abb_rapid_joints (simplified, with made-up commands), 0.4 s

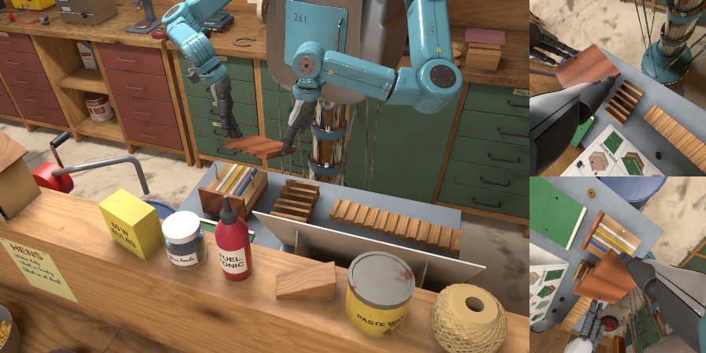R joints 57 33 -68 101 85 -74 146, 403 -14 255, -10 92 -37, -8 -38 -92, 30, tips 55 104 74, 27 143 97, 4 154 102. L joints 51 33 -62 113 56 -103 -21, 371 172 225, 5 60 -80, -9 80 59, 29, tips 55 -104 74, 27 -143 97, 4 -153 103. Torso joints 504. Base. Camera 1099 591 835, -59 -49 -64, -59 80 -6
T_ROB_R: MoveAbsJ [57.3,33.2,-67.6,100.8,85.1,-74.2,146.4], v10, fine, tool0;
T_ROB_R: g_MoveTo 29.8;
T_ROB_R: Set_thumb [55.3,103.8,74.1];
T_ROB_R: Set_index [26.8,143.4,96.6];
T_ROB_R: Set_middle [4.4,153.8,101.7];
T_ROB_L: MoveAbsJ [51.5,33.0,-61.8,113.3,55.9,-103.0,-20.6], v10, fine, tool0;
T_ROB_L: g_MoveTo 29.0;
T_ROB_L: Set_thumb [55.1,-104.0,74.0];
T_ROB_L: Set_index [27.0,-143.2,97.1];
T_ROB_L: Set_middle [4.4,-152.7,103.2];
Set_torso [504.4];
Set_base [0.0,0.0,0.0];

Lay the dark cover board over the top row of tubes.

T_ROB_R: MoveAbsJ [58.4,31.6,-65.7,88.2,98.8,-83.7,144.2], v150, fine, tool0;
T_ROB_R: g_MoveTo 15.0;
T_ROB_R: Set_thumb [55.3,103.8,74.0];
T_ROB_R: Set_index [27.1,138.9,101.4];
T_ROB_R: Set_middle [3.7,148.3,107.8];
T_ROB_L: MoveAbsJ [51.7,28.1,-62.3,109.4,58.7,-101.9,-22.3], v100, fine, tool0;
T_ROB_L: g_MoveTo 33.7;
T_ROB_L: Set_index [27.0,-143.3,97.0];
T_ROB_L: Set_middle [4.4,-162.9,88.2];
Set_base [-0.1,0.0,0.0];
